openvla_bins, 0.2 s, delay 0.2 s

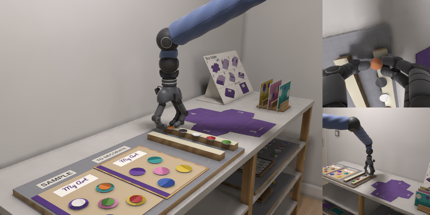R 36 82 1322, 2 96 29, 80 -19 57, 24, tips 0 -25 159, 15 21 161, -15 22 160. Base. Camera 495, 0 -96 -28

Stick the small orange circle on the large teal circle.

125 124 113 128 128 128 16 128 127 128 128 129 128 128 129 129 128 128 128
